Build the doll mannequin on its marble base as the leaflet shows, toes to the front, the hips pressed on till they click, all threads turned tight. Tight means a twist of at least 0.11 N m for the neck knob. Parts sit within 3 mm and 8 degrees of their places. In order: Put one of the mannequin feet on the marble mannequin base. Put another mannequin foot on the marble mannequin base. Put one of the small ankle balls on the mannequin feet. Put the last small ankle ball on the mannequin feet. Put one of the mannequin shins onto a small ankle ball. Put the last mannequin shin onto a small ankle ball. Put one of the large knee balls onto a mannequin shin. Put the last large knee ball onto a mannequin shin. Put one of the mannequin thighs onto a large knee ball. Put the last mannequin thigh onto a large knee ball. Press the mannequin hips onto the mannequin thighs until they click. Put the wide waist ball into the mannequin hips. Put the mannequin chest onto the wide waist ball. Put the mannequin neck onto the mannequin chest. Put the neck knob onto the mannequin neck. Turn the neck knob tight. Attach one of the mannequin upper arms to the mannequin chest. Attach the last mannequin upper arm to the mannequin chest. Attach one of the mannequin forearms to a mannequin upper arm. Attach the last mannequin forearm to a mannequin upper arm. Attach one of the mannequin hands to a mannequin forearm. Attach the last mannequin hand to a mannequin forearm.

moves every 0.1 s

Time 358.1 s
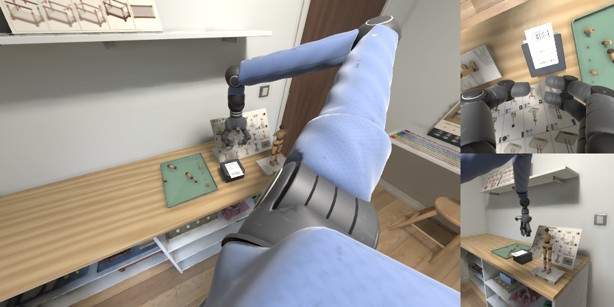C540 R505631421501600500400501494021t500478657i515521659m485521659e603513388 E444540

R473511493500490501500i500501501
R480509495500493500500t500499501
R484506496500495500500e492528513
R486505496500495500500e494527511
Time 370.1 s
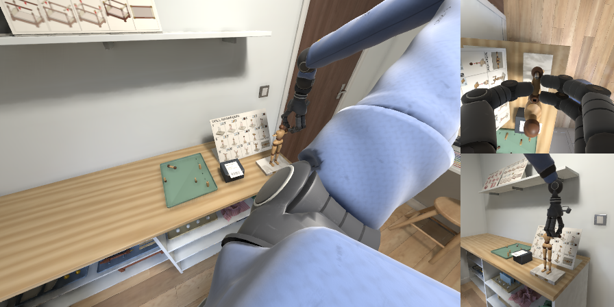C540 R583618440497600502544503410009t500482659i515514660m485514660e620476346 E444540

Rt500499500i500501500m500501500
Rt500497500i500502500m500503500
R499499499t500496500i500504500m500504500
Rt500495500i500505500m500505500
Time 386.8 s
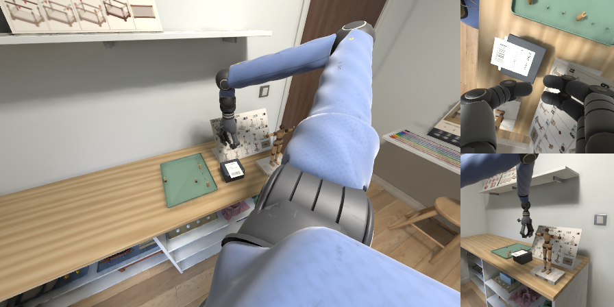C540 R497636425502600498438503578015t500481658i515518660m485518660e593514395 E444540

R479510498500497501500
R478511497501496501500
R478511498501497501500e475488508
R477511498501497501500e468476506
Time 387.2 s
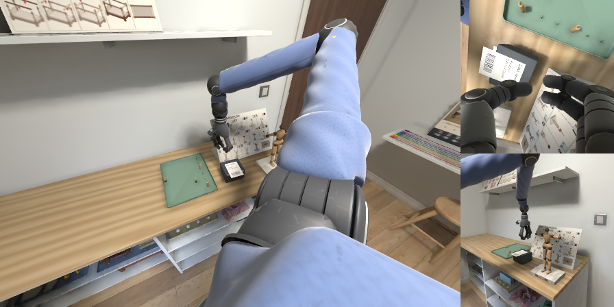C540 R487642425503600498434503575015t500481658i515518660m485518660e582512399 E444540

R476510497501496501500e465475505
R477511497500496502500e464477504
R474513499500497502500e457476504
R469516499501496502500e450480505
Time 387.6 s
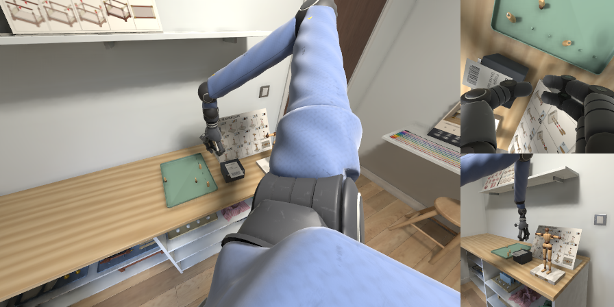C540 R475649425502600499430502571015t500481658i515518660m485518660e563500402 E444540

R465519497501495502500e453493508
R464520497501496502500e458506511
R463523498501496502500e458513512
R465524498501496502500e460514510
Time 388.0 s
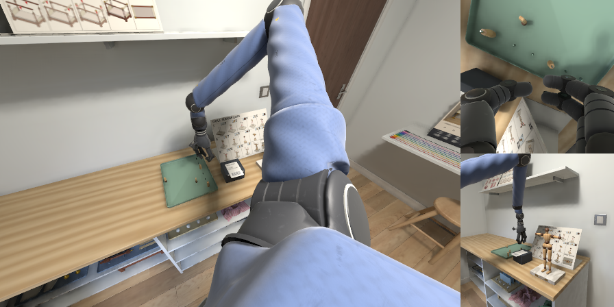C540 R459660424502600500425501567014t500481658i515518660m485518660e540499406 E444540

R473521498
R482514498500499502500
R493506499
R499500499
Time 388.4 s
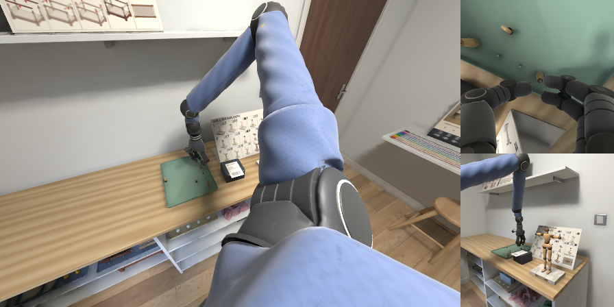C540 R453666423500600500424501565014t500481658i515518660m485518660e531502408 E444540

hold
hold
R499505499
R498513499
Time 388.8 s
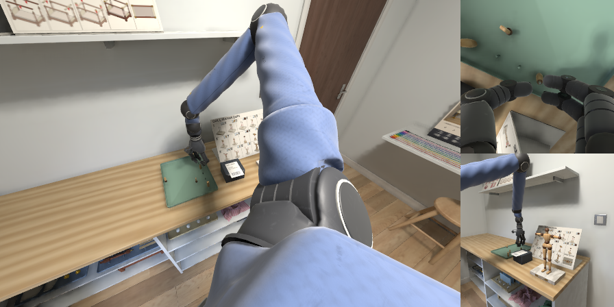C540 R452668424500600500424500565014t500481658i515518660m485518660e530503408 E444540

R499520499
R500521500
R500517499
R500512498
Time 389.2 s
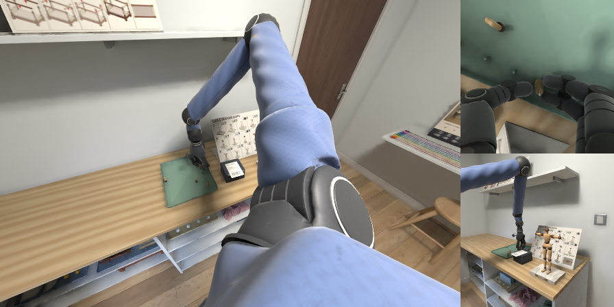C540 R452677424500600500424500565014t500481658i515518660m485518660e526509410 E444540

R500505498
hold
hold
Rt500503500i500496500m500496500
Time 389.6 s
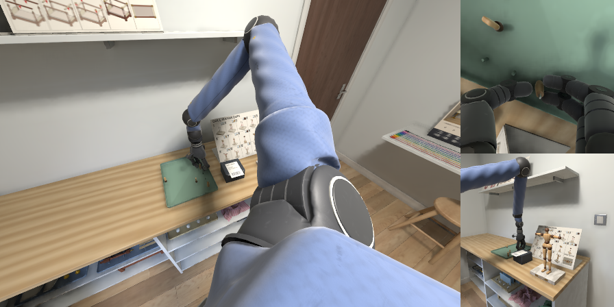C540 R452678424500600500424500565014t500481658i515518660m485518660e526510410 E444540

Rt500504500i500495500m500495500
Rt500504500i500495500m500495500
Rt500504500i500495500m500495500
Ri500495500m500495500
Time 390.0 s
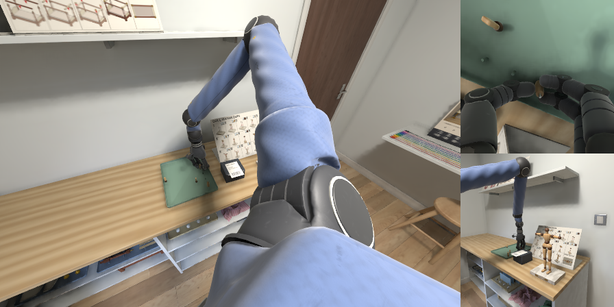C540 R452678424500600500424500565004t500486658i515512660m485512660e526510410 E444540

Rt500500501i500495500m500499500
Rt500499500i500500499m500499499
Rt500501499i500500499m500498499
Rt500502498i500500499
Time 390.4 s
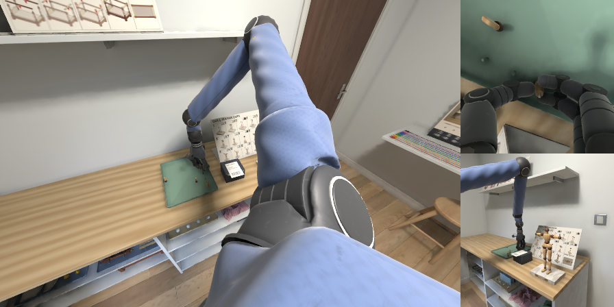C540 R452678424500600500424500565002t500485658i515510659m485511660e526510410 E444540

Rt500502499
Rm500498499
hold
Ri500499500
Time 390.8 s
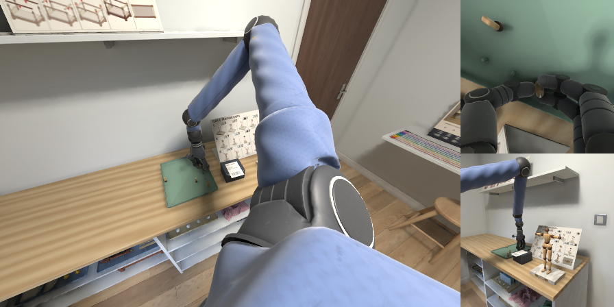C540 R452678424500600500424500565002t500486658i515510659m485511660e526510410 E444540

R500496499
R500487499
R501474498
R503458498
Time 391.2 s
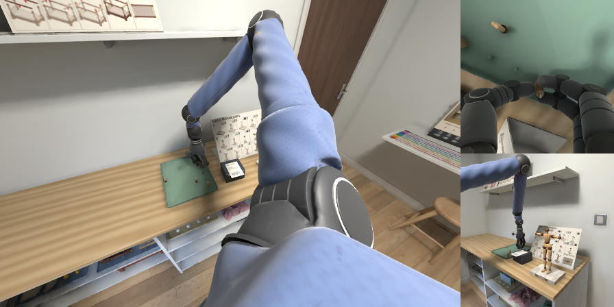C540 R453670423500600500424500565001t500486658i515510660m485511660e529507409 E444540

R507446499e522472488
R515445501t500502499m500498499
R523449502t500503499i500498499m500497499e539483489
R530458503e545493491
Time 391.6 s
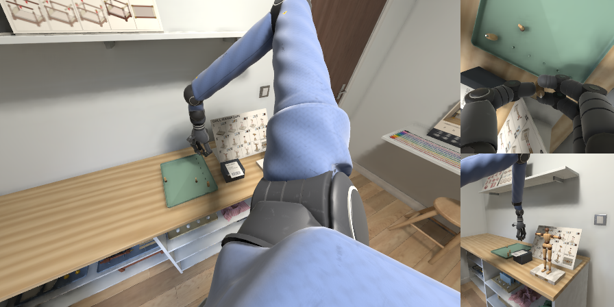C540 R460648425499600500424499565000t500487658i515510659m485510660e544496404 E444540

R534467504e542497491
R535472505
R535475504
R535479503
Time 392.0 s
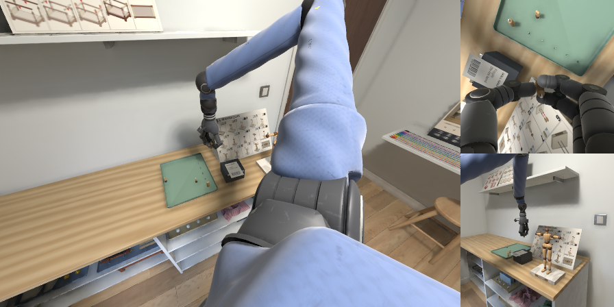C540 R474636427498600500424499565000t500487658i515509659m485509660e564494398 E444540

R536481503e539509491
R537483504e537511491
R537486504
R536485504
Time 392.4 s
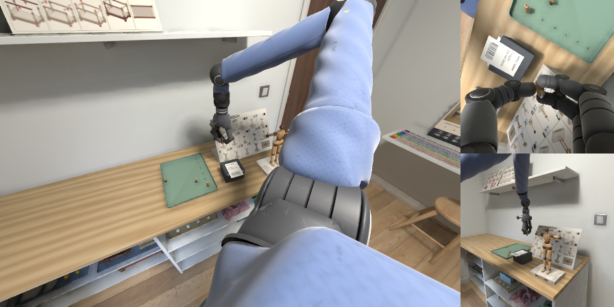C540 R490630429498600500424499565000t500487658i515509659m485509660e582497393 E444540

R536485504
R537484504
R539484504
R541484504e518485479
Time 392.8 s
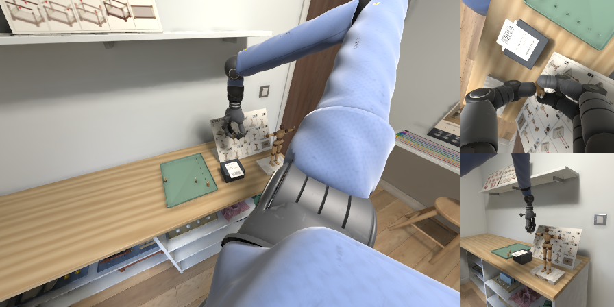C540 R506623431499600500424499565000t500487658i515509659m485509660e595494384 E444540

R546482505e519480474
R552478506500500499500i500499500
R556477506
R558477507
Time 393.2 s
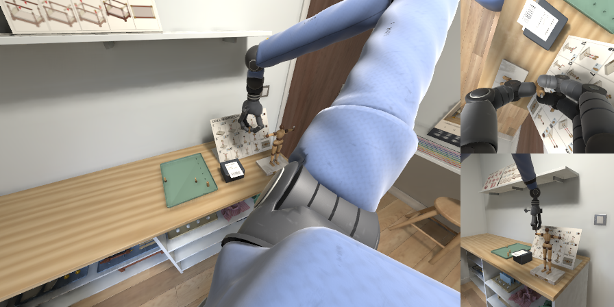C540 R530615435499600500424499565000t500487658i515510660m485509660e605484370 E444540

R558477507
R558477507499500499500
R558476507e508481474
R558477506i500498499e506482475
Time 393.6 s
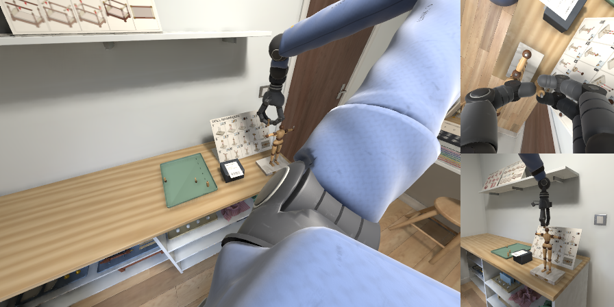C540 R555605439499600499424500565000t500487658i515510660m485509660e612475355 E444540

R559479506
R559483506
R559490507
R553500506
